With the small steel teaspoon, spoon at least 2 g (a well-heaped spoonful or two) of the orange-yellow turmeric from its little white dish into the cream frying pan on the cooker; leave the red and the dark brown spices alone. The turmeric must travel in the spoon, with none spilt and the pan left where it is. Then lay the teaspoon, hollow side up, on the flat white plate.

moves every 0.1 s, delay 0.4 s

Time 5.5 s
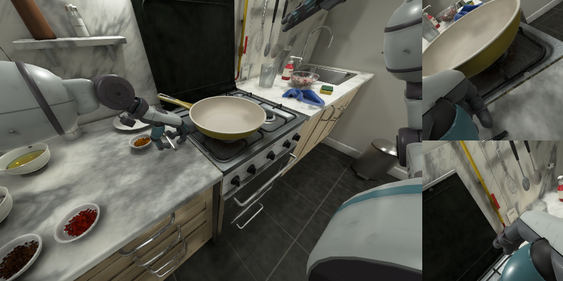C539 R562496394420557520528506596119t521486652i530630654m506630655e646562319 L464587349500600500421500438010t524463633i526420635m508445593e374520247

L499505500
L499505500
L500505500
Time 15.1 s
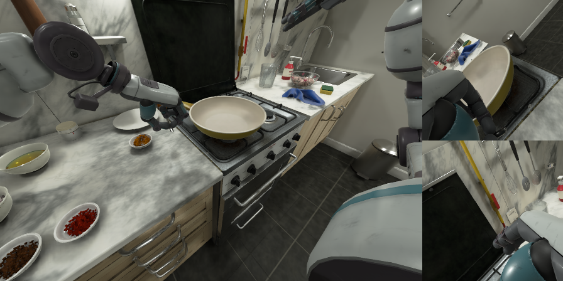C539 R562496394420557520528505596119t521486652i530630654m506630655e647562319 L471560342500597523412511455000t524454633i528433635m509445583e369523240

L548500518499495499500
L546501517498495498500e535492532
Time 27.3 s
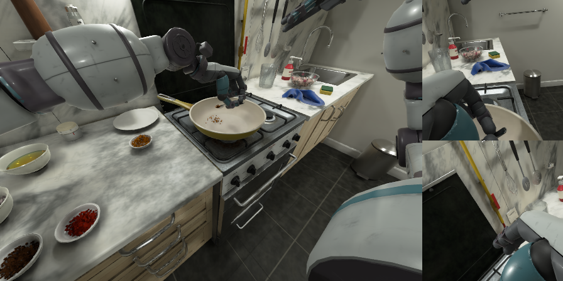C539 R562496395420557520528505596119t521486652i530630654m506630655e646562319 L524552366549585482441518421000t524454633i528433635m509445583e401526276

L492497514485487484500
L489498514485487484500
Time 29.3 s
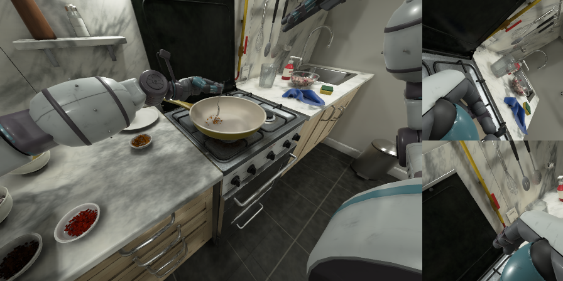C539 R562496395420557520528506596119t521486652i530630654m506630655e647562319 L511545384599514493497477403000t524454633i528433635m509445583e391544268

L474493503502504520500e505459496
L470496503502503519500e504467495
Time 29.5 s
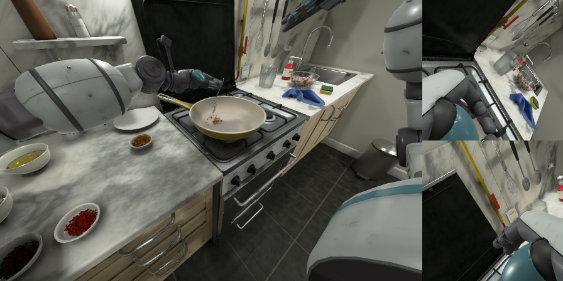C539 R562496395420557520528505596119t521486652i530630654m506630655e646562319 L509542384596527490496478403000t524454633i528433635m509445583e391535269

L464501504502501517500e500476493
L460503505503500516500e498479492
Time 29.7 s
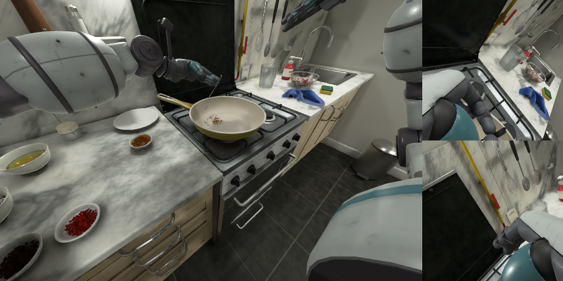C539 R562496395420557520528505596119t521486652i530630654m506630655e646562319 L505540384589543487496479402000t524454633i528433635m509445583e393524269

L457507505502500515500e496485491
L455506505502500514500e496487492
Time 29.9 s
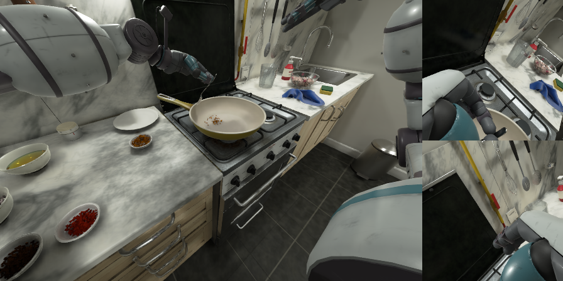C539 R562496395420557520528505596119t521486652i530630654m506630655e646562319 L499539385582555486497479402000t524454633i528433635m509445583e394515269

L454509505502500514500e495491492
L454509506502500514500e496491492
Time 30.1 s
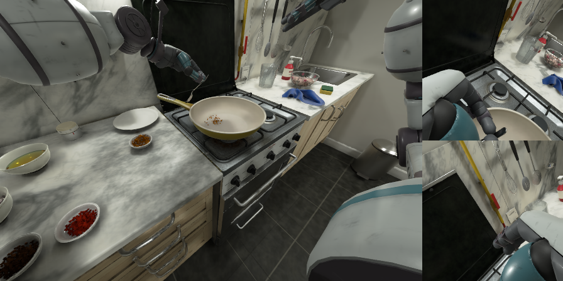C539 R562496394420557520528506596119t521486652i530630654m506630655e646562319 L491540385575565486499481402000t524454633i528433635m509445583e394510267

L452509506502499514500e496490492
L452509506502499514500e496490491
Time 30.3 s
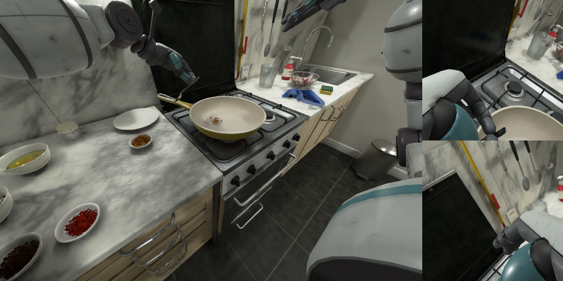C539 R562496395420557520528505596119t521486652i530630654m506630655e646562319 L481541387568573487501482402000t524454633i528433635m509445583e393507265

L453509506503500514500e497491493
L453510506502500514500e497494493
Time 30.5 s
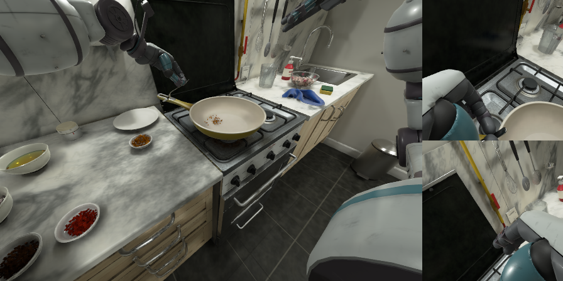C539 R562496394420557520528505596119t521486652i530630654m506630655e646562319 L471544387560579488503484401000t524454633i528433635m509445583e392505263

L453512506502499514500e497495494
L455513506502499513500e498495496
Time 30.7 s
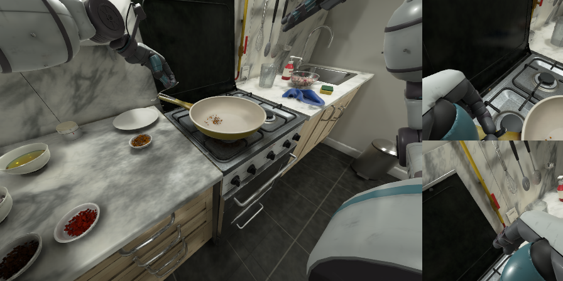C539 R562496394420557520528506596119t521486652i530630654m506630655e646562319 L460546389552585490505485401000t524454633i528433635m509445583e391503262

L460516506502499513500
L466520506502498513500
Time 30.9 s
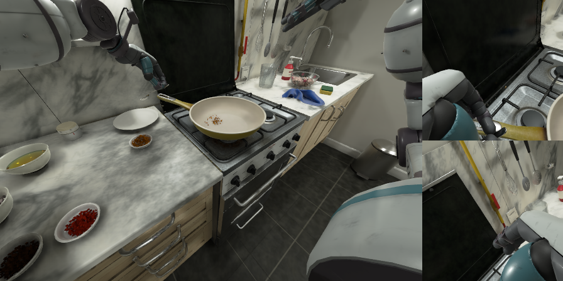C539 R562496395420557520528505596119t521486652i530630654m506630655e646562319 L450548390543590492506488401000t524454633i528433635m509445583e390502260

L473526505502497513500
L479530505502497513500e504496502
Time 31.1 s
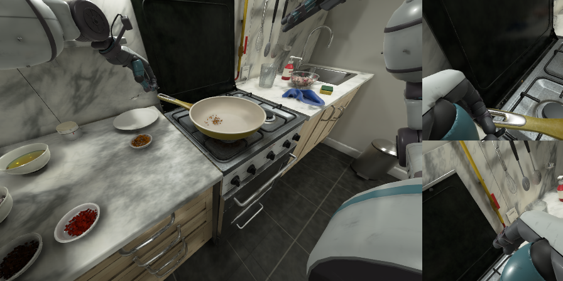C539 R562496395420557520528506596119t521486652i530630654m506630655e646562319 L439551391534594493508490401000t524454633i528433635m509445583e389501259

L485535505501497512500e507496504
L490538505501496512500e510497509
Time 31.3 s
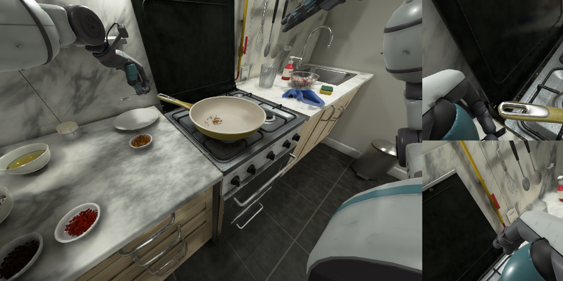C539 R562496395420557520528505596119t521486652i530630654m506630655e646562319 L430555392526597495510492401000t524454633i528433635m509445583e389501259

L496540505501495511500e511499510
L500540504501495510500e510505511
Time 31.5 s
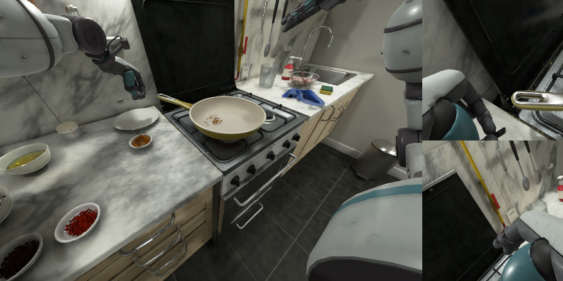C539 R562496395420557520528505596119t521486652i530630654m506630655e646562319 L424561393517598496513494401000t524454633i528433635m509445583e389500258

L501532502501496507500e503514509
L502521502501498505500
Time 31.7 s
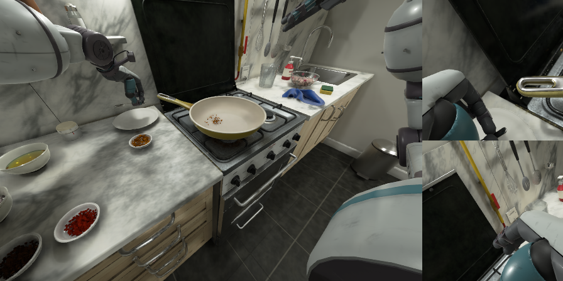C539 R562496394420557520528505596119t521486652i530630654m506630655e646562319 L421568395509600497516496401000t524454633i528433635m509445583e390499259

L500508501
hold
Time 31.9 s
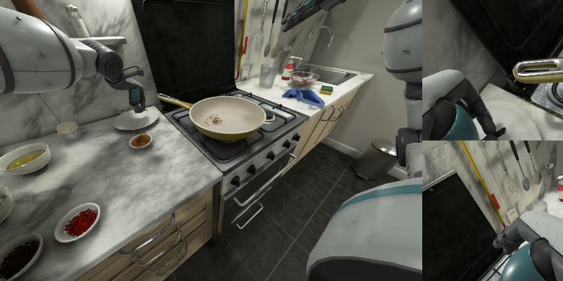C539 R562496395420557520528505596119t521486652i530630654m506630655e646562319 L420577396501600498520498402000t524454633i528433635m509445583e393500262

L500499500
hold
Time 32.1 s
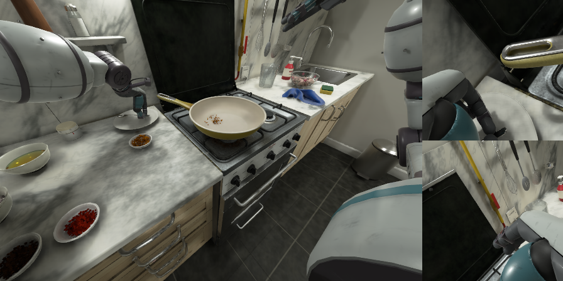C539 R562496394420557520528506596119t521486652i530630654m506630655e646562319 L420583396497600498522499403000t524454633i528433635m509445583e393502264

L500501500
hold
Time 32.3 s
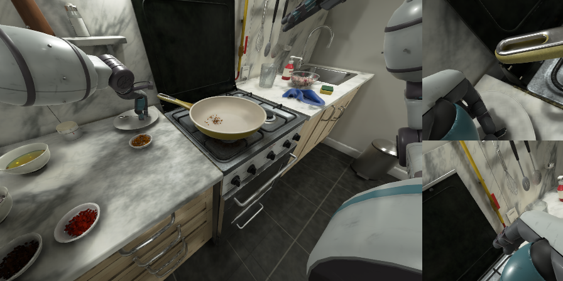C539 R562496394420557520528505596119t521486652i530630654m506630655e647562319 L420584396495600499522500403000t524454633i528433635m509445583e394503264

L500501500
L500503500
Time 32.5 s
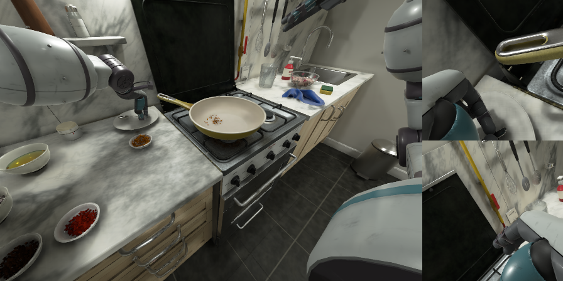C539 R562496394420557520528505596119t521486652i530630654m506630655e646562319 L420584397495600499522500403000t524454633i528433635m509445583e394503265

L500506500
L500506500
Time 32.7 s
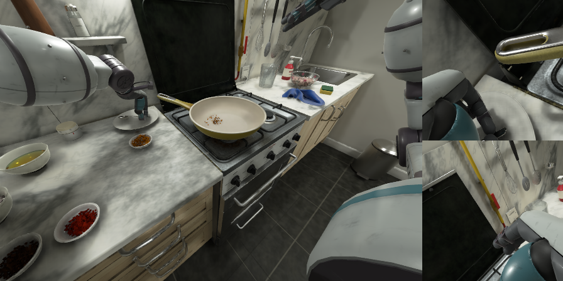C539 R562496394420557520528506596119t521486652i530630654m506630655e646562319 L420584396495600499522500403000t524454633i528433635m509445583e394503264

L500506500
L501505500
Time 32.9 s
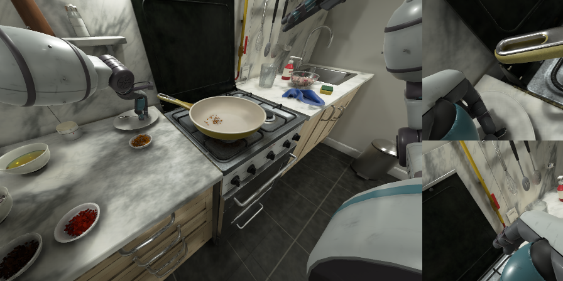C539 R562496394420557520528505596119t521486652i530630654m506630655e646562319 L420585396495600499522500403000t524454633i528433635m509445583e394504265

L500505500
L500500500
